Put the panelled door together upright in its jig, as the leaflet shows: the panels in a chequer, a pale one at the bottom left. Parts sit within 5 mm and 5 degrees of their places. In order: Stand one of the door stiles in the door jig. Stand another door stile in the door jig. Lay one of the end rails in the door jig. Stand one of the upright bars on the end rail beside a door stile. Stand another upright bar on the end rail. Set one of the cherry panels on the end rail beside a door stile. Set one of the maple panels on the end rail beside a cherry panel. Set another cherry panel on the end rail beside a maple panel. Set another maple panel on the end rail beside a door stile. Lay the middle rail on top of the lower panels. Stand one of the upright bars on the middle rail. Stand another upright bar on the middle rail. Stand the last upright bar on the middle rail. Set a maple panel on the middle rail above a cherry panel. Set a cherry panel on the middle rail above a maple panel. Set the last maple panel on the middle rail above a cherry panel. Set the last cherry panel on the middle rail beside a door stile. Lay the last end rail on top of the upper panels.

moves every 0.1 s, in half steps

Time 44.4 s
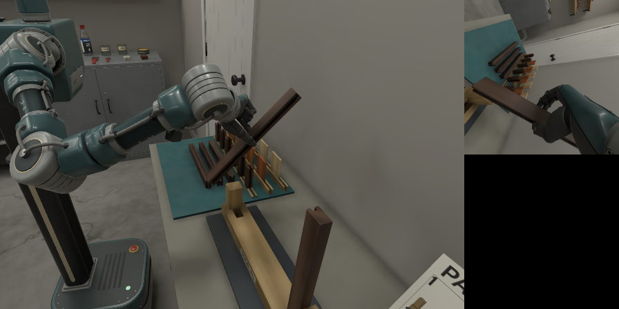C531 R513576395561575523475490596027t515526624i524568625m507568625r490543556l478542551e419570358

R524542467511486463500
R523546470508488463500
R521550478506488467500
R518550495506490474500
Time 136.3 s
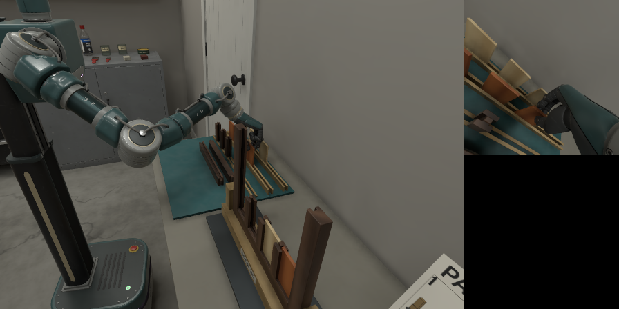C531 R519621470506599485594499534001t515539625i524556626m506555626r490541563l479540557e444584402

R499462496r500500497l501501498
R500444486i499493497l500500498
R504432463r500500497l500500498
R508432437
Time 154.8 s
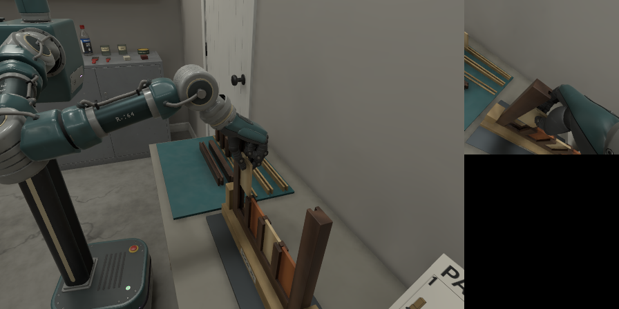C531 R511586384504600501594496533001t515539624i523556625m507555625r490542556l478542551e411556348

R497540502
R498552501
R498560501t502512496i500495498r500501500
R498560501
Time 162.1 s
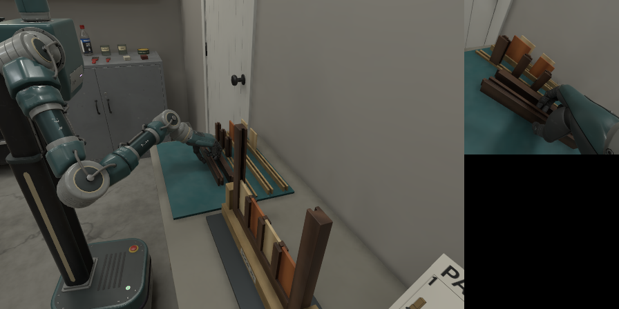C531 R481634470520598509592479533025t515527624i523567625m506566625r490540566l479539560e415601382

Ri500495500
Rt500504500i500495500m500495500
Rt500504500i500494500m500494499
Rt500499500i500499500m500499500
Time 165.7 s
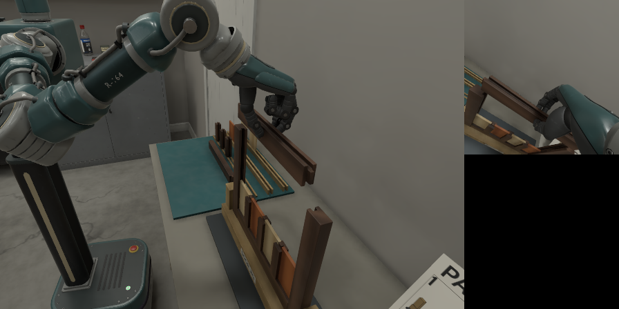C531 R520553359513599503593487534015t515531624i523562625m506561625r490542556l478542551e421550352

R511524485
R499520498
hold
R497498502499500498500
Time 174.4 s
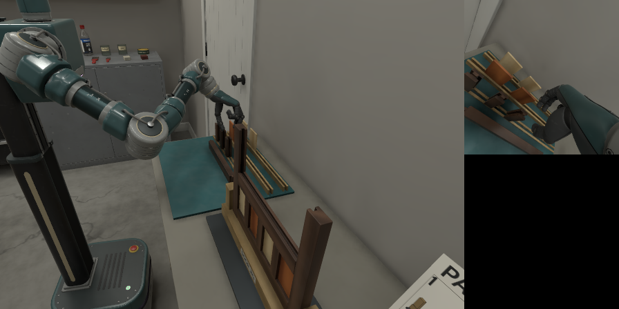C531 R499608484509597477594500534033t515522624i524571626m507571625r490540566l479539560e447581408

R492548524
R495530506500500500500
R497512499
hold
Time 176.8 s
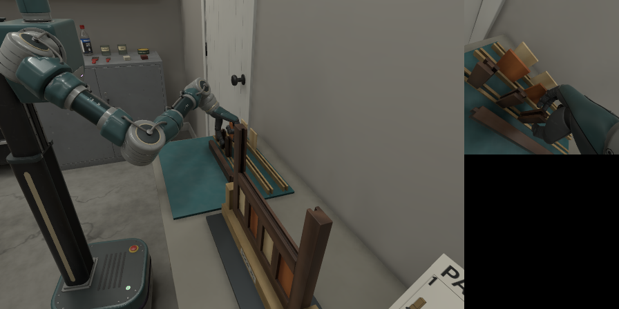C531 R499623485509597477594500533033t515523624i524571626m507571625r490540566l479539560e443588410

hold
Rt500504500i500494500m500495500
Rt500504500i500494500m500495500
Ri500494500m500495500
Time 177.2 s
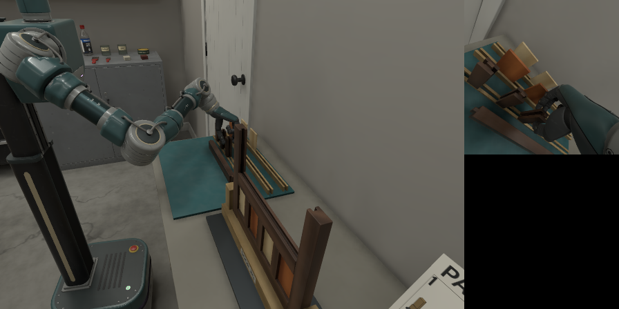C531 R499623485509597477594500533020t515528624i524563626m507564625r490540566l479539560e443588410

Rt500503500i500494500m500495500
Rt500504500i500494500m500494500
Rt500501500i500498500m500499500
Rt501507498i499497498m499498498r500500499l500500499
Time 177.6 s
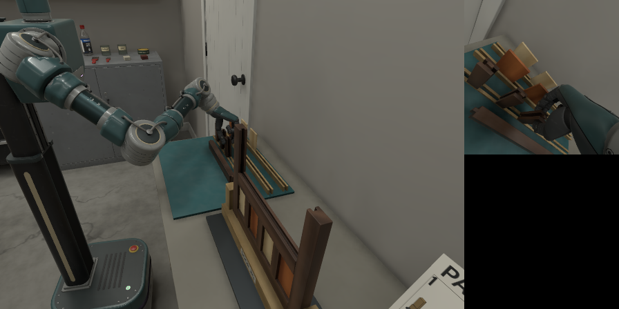C531 R499623485509597477594500533018t515527625i524560626m507560626r490540566l479539560e443588410

Rt501513496i499495497m499496497r500500497l500500497
Rt501515495i499493497m499494497
Rr500500497l501500497
R498490501t501514497i498492498m500493498r500500497l501501498
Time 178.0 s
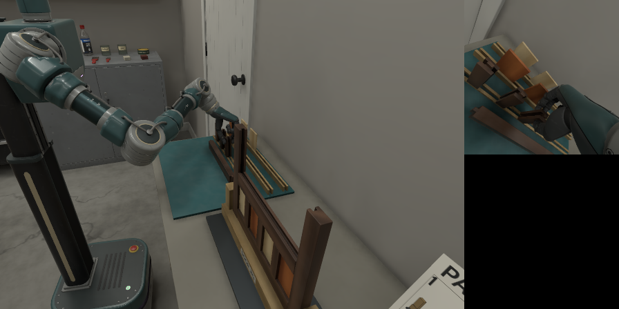C531 R499623485509597477594500533015t515530624i524560625m506560625r490540562l479539556e443588410

R498478501l501501498
R503462491r500500497l500500498
R509450474
R520440448t501514496i499492497r500501497l500500498
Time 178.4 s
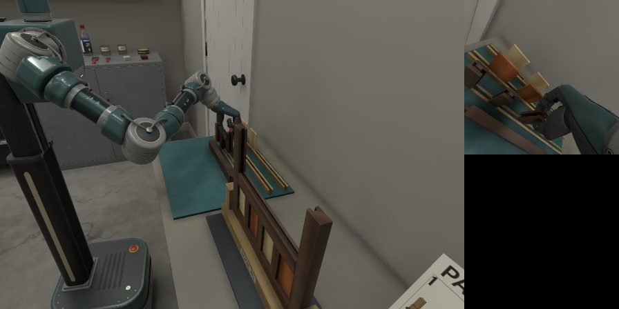C531 R500615482509597477594500533015t515530624i523560626m506560626r490540559l479540554e444586409

R528438428e507464442
R534440411e504460432
R537438405r500501498l500501499
R534440404
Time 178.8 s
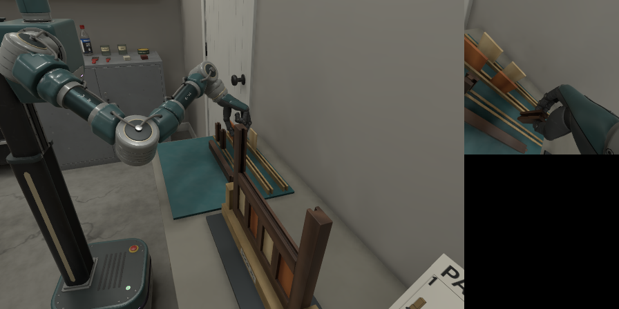C531 R508603464509597477594500533015t515530624i523559625m506560626r490541557l479541552e445578396

R534440401
R532444401r499501499l500501499
R532444401
R531446399
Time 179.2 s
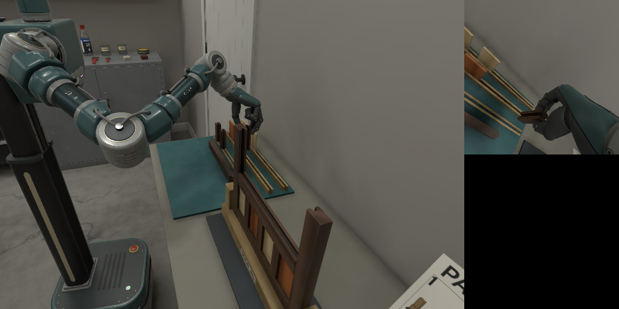C531 R515592444509597476594500534015t515530624i523559625m506560626r490542556l478542551e443572384

R529448398
R528450396e477464445
R527450394e478462450
R526452393e478464454
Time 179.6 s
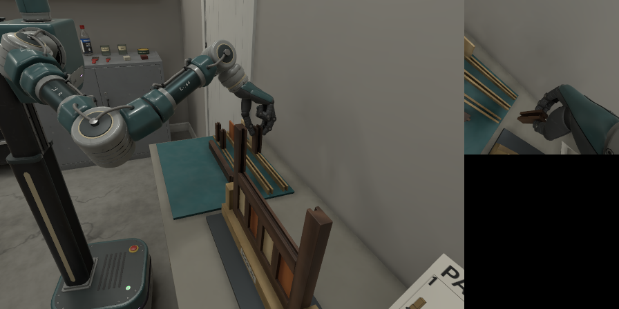C531 R521584425509597476594500534015t515530624i523559625m506560626r490542556l478542551e439564373

R524456394e477470460
R522458393
R520458392
R517464389
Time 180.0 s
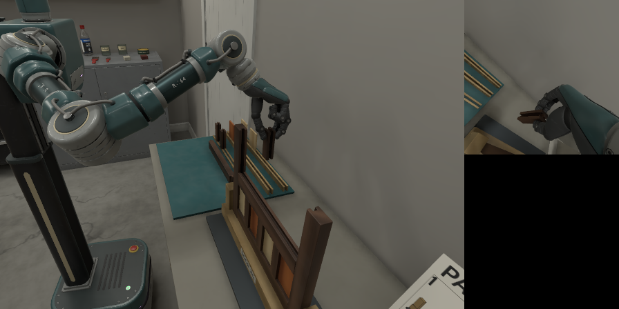C531 R527574400509597476594500533015t515530624i523559625m506560626r490542556l478542551e434558366

R513470387
R506474385
R503478384
R500484384
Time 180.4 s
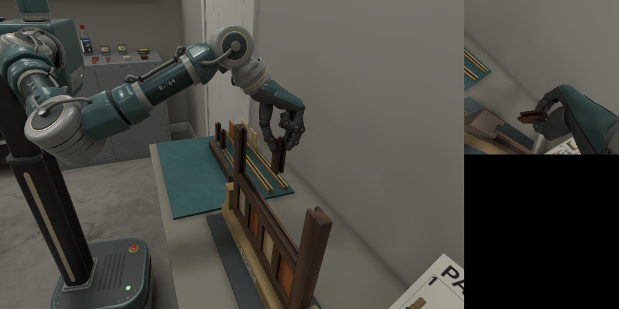C531 R529570377509597476594500533015t515530624i523559625m506560626r490542556l478542551e430554360

R496490384
R492494385
R488498383
R486504391
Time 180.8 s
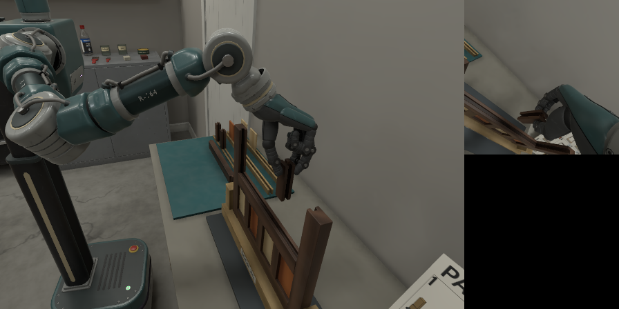C531 R528569353509597476594500533015t515530624i523559625m506560626r490542556l478542551e426551356

R486510405
R490520436
R493526468
R495524493
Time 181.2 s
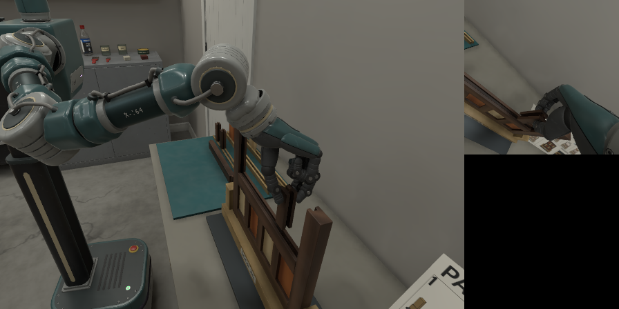C531 R527574341509597476594500533015t515530624i523559625m506560626r490542556l478542551e424551355

hold
hold
R497498502
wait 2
R498502504
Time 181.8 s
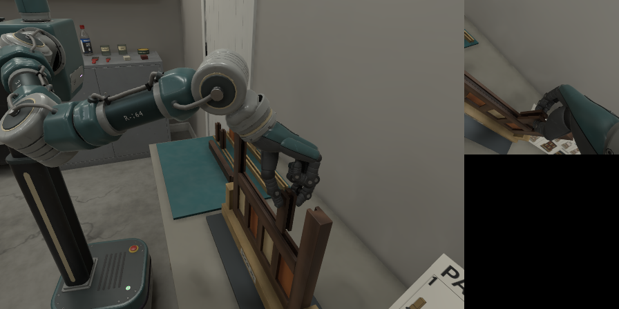C531 R527575341509597476594500533015t515530624i523559625m506560626r490542556l478542551e424552355

R499506506498502501500
R501512504497504502500e505498504
R501514504497504502500
R498514501i499493498m500493497r500501500
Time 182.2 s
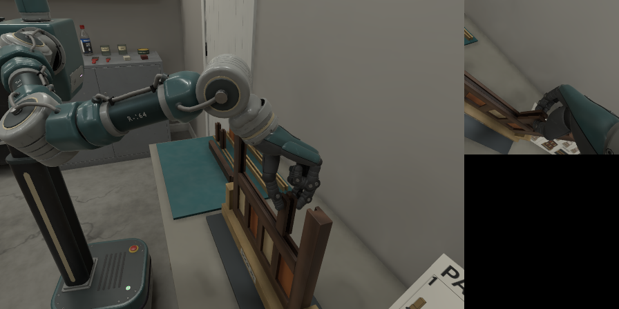C531 R528577341507596474595502532015t515530624i523559625m506560626r490542556l478542551e424551355

R497512502
hold
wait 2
Rt501511497i499495499m499495498
Rt500504499i500498499m500498499
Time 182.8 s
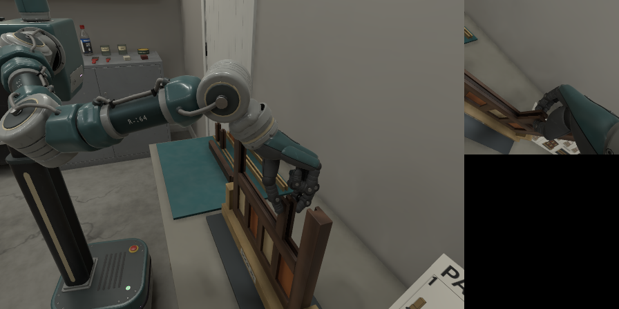C531 R528578341507596474595502531016t515529624i524560626m506560626r490543556l478542551e424552355

Rt500499500i500501500m500501500
Rt500499500m500501500
Rt500498500i500502500m500502500
Rt500498500i500503500m500503500
Rt500495500i500507500m500507500r500499501l500499501
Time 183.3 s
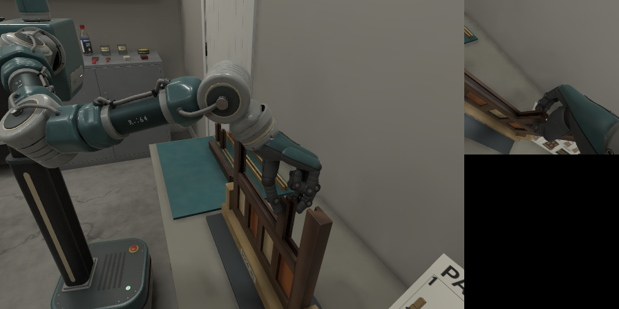C531 R528579341507596474595502531021t514527625i524562626m507563626r490543556l478542551e424552355

Rt500494500i500509500m500509500r500500503l500500503
Rt501497500m500506500r500499504l500499504
Rr500498507l501497504
Rl501498505
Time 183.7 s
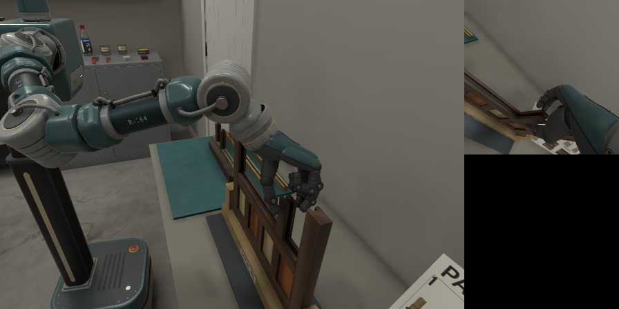C531 R528579341507596474595502531034t515522625i524571626m507571626r490541561l478540555e424552355

Rr500499505
Rr500500502
Rr500500502l500500502
Rr500500501
hold
Rl501500500
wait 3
R495498503
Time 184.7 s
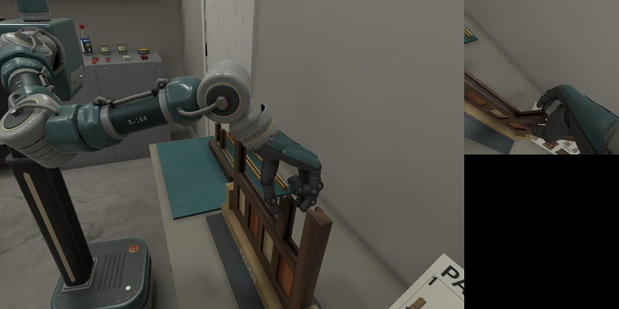C531 R528579341507596474595502531034t515522625i524571626m507571626r490540566l479539560e424552355

hold
hold
hold
R497486502
R496470505
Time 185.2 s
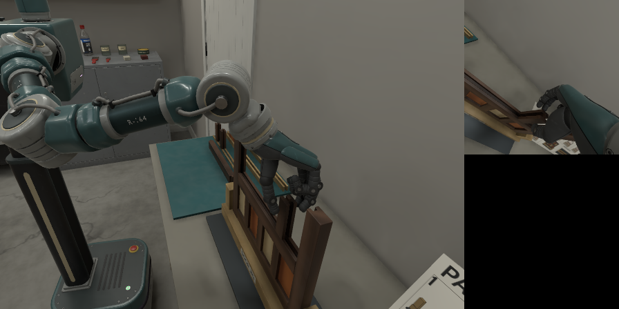C531 R528578341507596474595502531034t515522625i524571626m507571626r490540566l479539560e424552354

R497448514
R496438529
R499448559
R498470586
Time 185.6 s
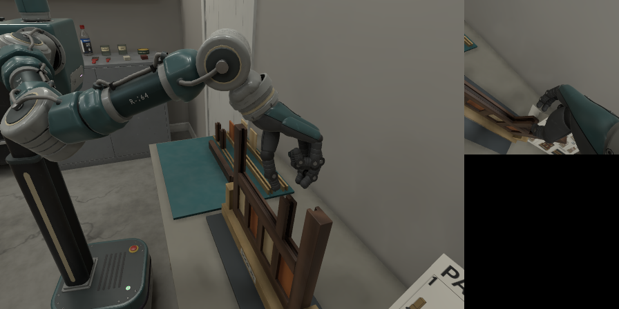C531 R528568347507596474595501531034t515522625i524571626m507571626r490540566l479539560e426549356

R500488607502500499500
R501494615
R499496619
R497498620500498500500
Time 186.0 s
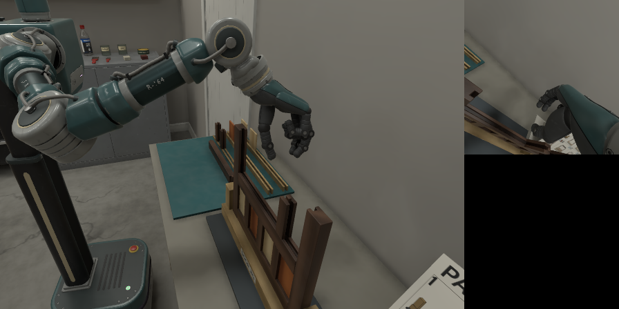C531 R528566366508596475595501531034t515522625i524571626m507571626r490540566l479539560e428552358

R495500620e526510524
R492504619e524512525
R488508617e526514528
R485512619e525516529
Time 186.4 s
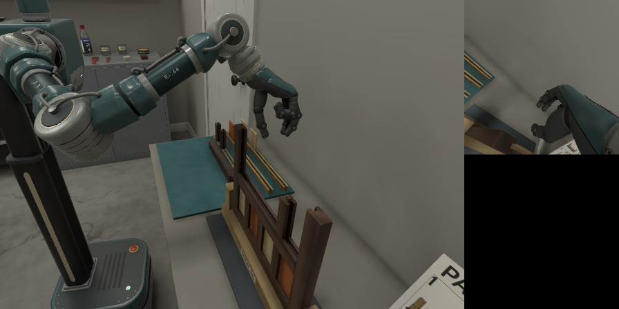C531 R527567392508596475595501532034t515522625i524571626m507571626r490540566l479539560e433554363

R481516617
R477518615
R474524615
R470528612
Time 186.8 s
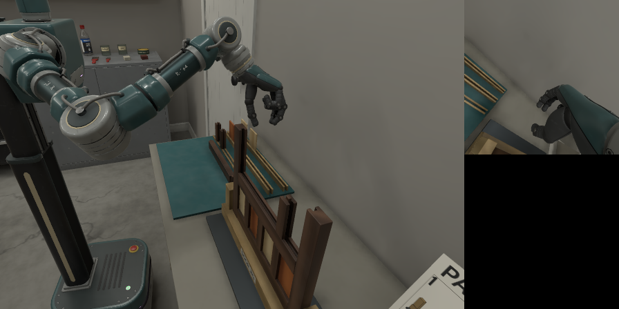C531 R522571415508596475595501532034t515522625i524571626m507571626r490540566l479539560e439558370

R469532611
R466534610
R466536610
R465538609
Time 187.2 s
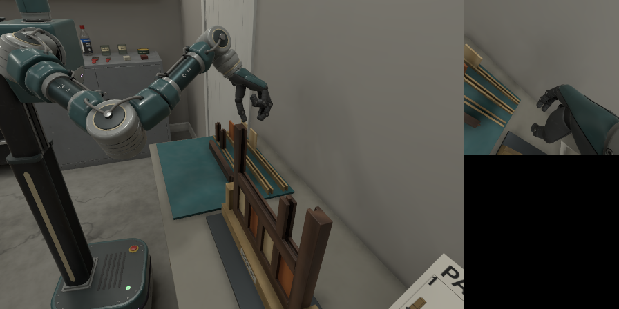C531 R516578437508596475595501532034t515522625i524571626m507571626r490540566l479539560e444563380

R464540607500498500500
R463540605e519524557
R461542606e519524560
R463542605502500499500e517526564
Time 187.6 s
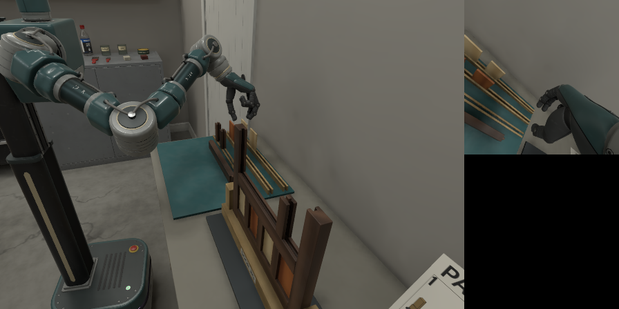C531 R509586458508597475594501533034t515522625i524571626m507571626r490540566l479539560e448568392

R463546605e513530569
R463546602
R461550602500498500500
R461550602
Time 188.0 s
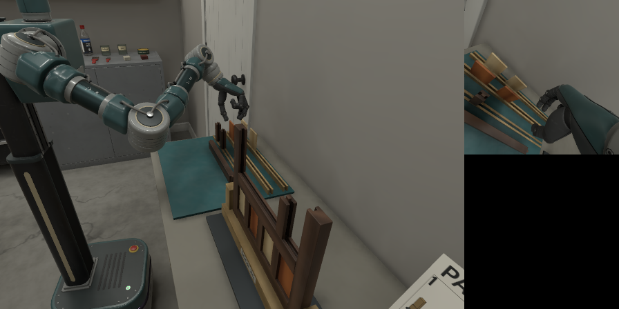C531 R502596478508597476594500533034t515522625i524571626m507571626r490540566l479539560e450574406

R461550602
R463548598
R467552583
R474554561e490518543
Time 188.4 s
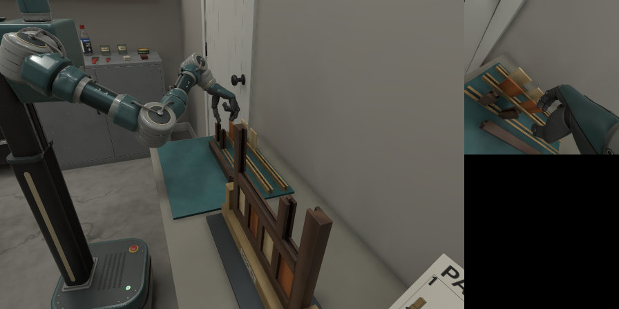C531 R495606498508597476594500534034t515522625i524571626m507571626r490540566l479539560e449580422

R485548535
R492536513502498499500
R497518502
R497506499
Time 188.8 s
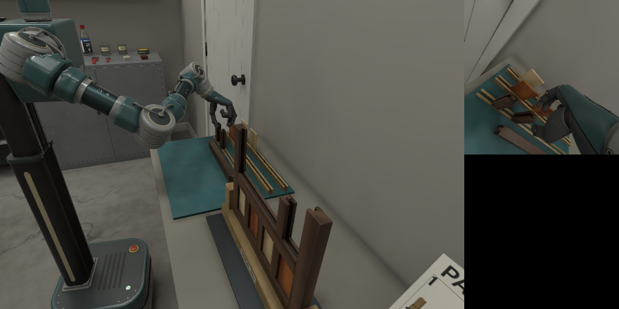C531 R493614502509597477594500534034t515522625i524571626m507571626r490540566l479539560e448582424

hold
hold
R498510501
R497520499
R497530499
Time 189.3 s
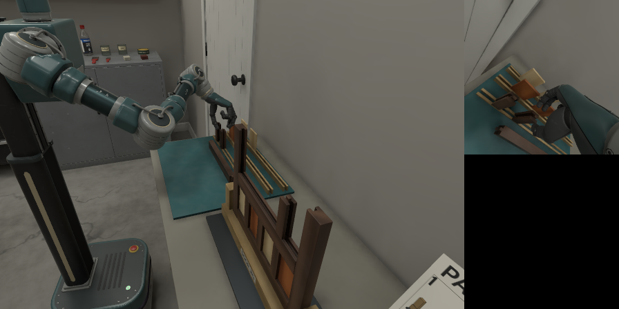C531 R493615502509597477594500534034t515522625i524571626m507571626r490540566l479539560e447583424

R497534499
R498532501
R497524502
R497514502
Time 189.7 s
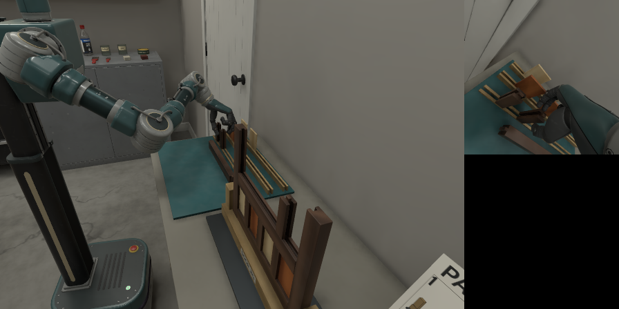C531 R493622502509597477594500534034t515522625i524571626m507571626r490540566l479539560e446586424

hold
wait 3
R498498501
R500498500
hold
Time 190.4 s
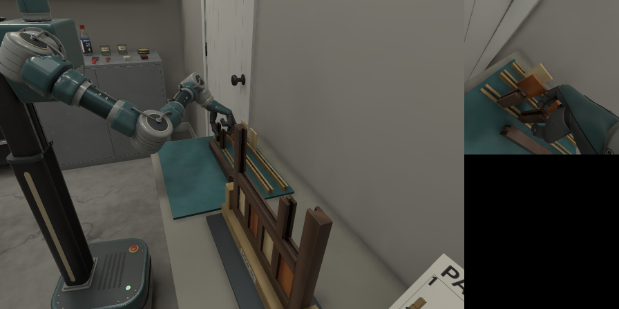C531 R493623502509597477594500534034t515522625i524571626m507571626r490540566l479539560e445586424

hold
hold
Rt500506500i500494500m500494500
hold
Rt500505500i500493500m500494500
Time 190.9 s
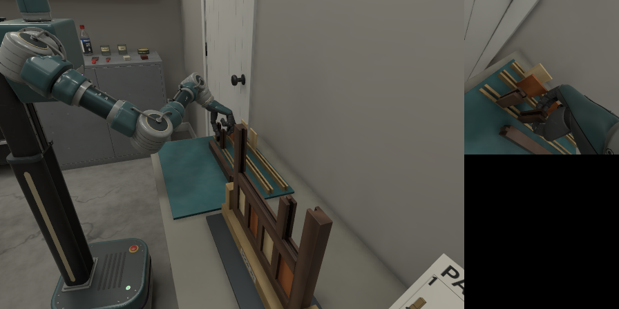C531 R493623502509597477594500534023t515527625i524566626m507566626r490540566l479539560e445586423

Rt500505500i500493500m500494500
Rt500505500i500493500m500494500
Rt500505500i500493500m500494500
Rt500504499i499497499m499498499
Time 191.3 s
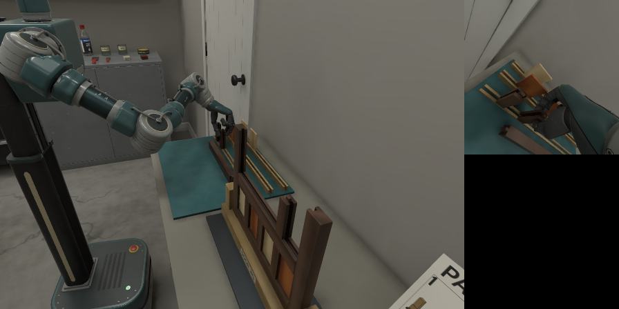C531 R493622502509597477594500534017t515529625i524560626m507561626r490540566l479539560e446586423

Rt501510497i499496498m499496498r500500498l500500498
Rt501516495i498494497m499494497r500500497
Rt501516495i499493497m500494497r500500497l501500497
R498492501t501516495i499491497m500492496r500500497
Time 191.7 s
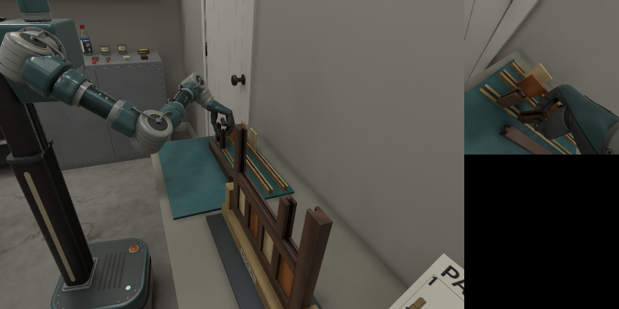C531 R493623502509597477594500534015t515531624i524561626m506561626r490540563l479539557e445586423

R498480501r500500497l501501497
R502464492r500500497
R508452473
R516444445m499492497r500501497l500500498
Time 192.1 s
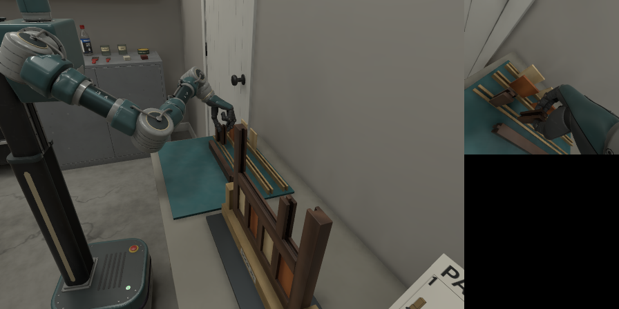C531 R494617499509597477594500534015t515530624i524560626m507561625r490540560l479540554e447584422

R525442423e514470435
R529444408
R532444401r500501498l500501498
R532442401
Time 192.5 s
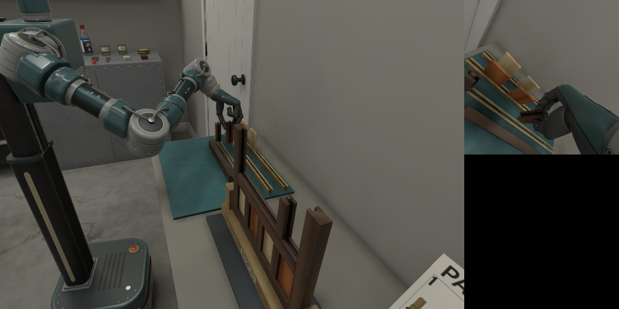C531 R501604479509597477594499534015t515530624i524560626m506561626r490541557l479541552e448579407

R532442401
R532444401r499501499l500501499
R532444401e489462427
R532444401
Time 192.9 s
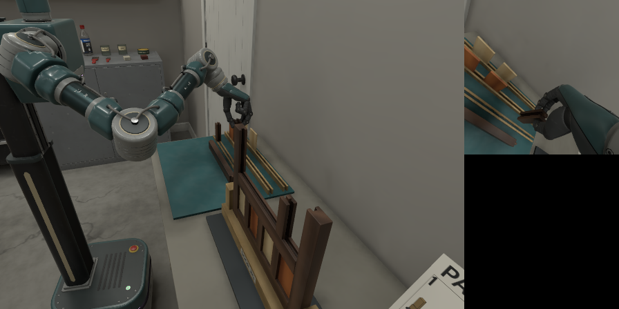C531 R508593459509597477594500534015t515530624i524560626m506561626r490542556l478542551e447572392

R531444399
R529448398
R528450396
R528452396
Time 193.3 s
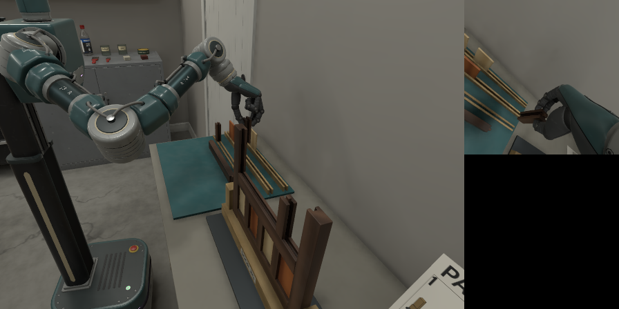C531 R514584441509597477594500535015t515530624i524560626m506561626r490542556l478542551e443566379

R527456394
R526456393
R525460391
R525462391e473468458
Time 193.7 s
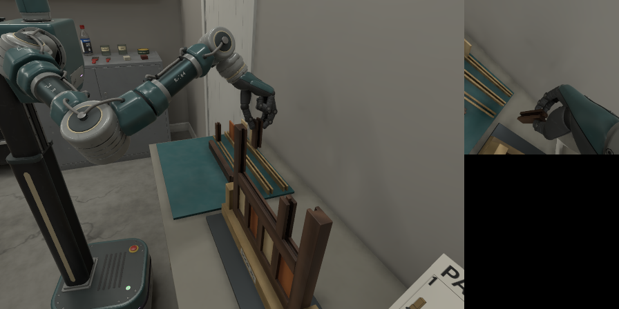C531 R521575416509597476594500534015t515530624i524560626m506561626r490542556l478542551e437560369

R522464390
R521466389
R517470387
R512478386
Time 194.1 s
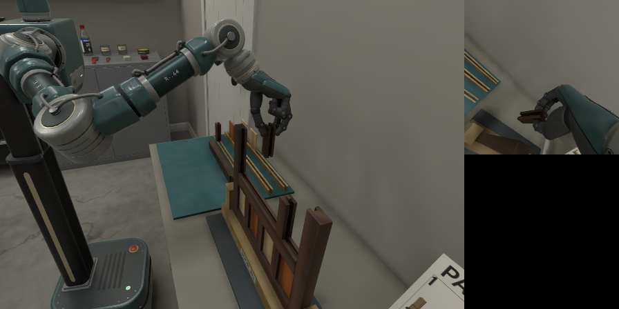C531 R525569394509597476594500534015t515530624i524560626m506561626r490542556l478542551e432555362

R500484384
R489494384
R477502385
R472512395
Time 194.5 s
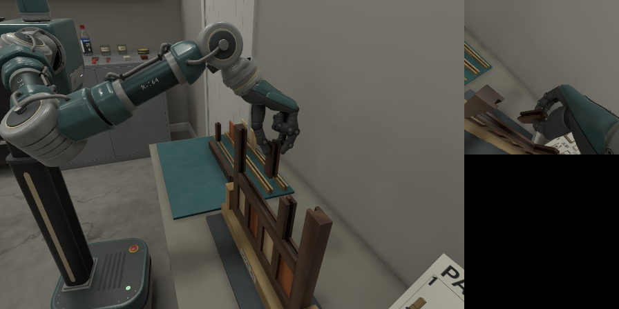C531 R524569370509597476594500534015t515530624i524560626m506561626r490542556l478542551e424552355

R474518409
R480522436
R489528469
R495524493498502501500
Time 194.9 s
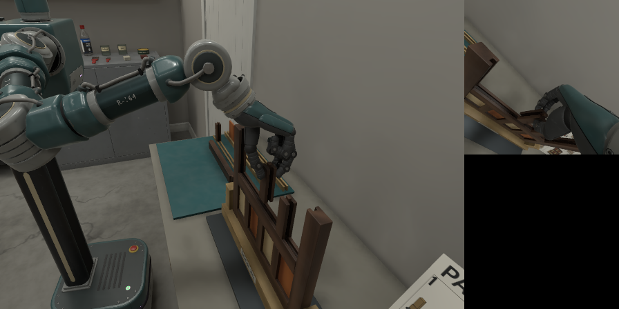C531 R521574359509597476594500534015t515530624i524560626m506561626r490542556l478542551e417551350

R497512502
R498502504
hold
hold
R498504501
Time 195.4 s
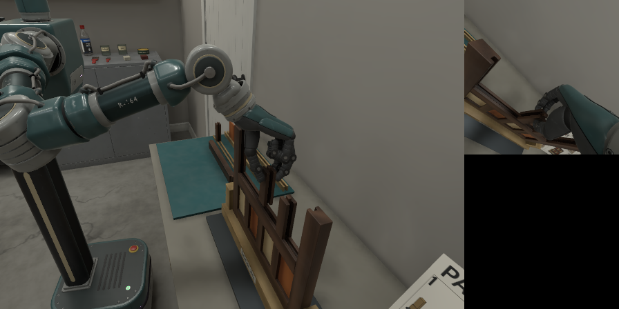C531 R521575359508597476594501534015t515530624i524560626m506561626r490542556l478542551e417551350

R499510503499502498500
R499514503
R497514502
R497512502
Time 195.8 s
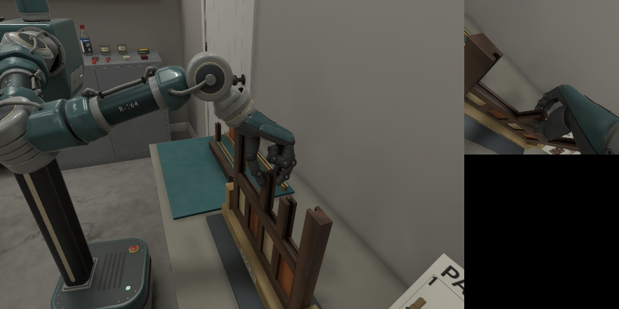C531 R521578359508596475594500533015t515530624i524560626m506561626r490542556l478542551e416552350

R497508502
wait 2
Rt502512497i498493498m500494498r500501500
Rt501504499i499498499m500498499
Rt500499500i500501500m500501500r500499500
Rt500499500i501501500r500499500
Rt500499500i501502500m500502500
